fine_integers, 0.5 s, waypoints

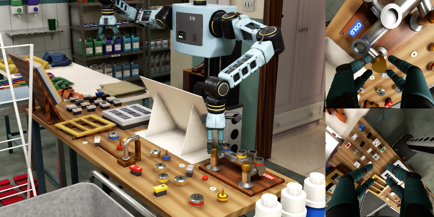R 321 -400 355, 0 0 -100, -71 71 0, 27, tips 19 -22 131, 19 22 131, -19 22 131, -19 -22 131. L 414 518 97, 0 0 -100, 67 74 0, 34, tips 18 25 131, 19 -25 131, -19 -25 131, -19 25 131. Base. Camera 1361 1524 684, -55 -77 -31, -81 58 -1
32089,-39955,35511,12044,-28981,-48,2724,1858,-2172,13122,1857,2171,13132,-1857,2174,13132,-1857,-2175,13132,41429,51779,9730,11341,29283,3,3381,1841,2521,13135,1857,-2480,13095,-1857,-2504,13089,-1857,2489,13094,0,0,0

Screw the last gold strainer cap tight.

32087,-39957,35512,12046,-28982,-55,2727,1858,-2187,13126,1857,2166,13138,-1857,2166,13138,-1857,-2167,13138,41420,51753,9704,-8308,30276,-15,2511,1841,2122,13085,1857,-2029,13045,-1857,-2054,13039,-1857,2039,13044,-2,0,-3
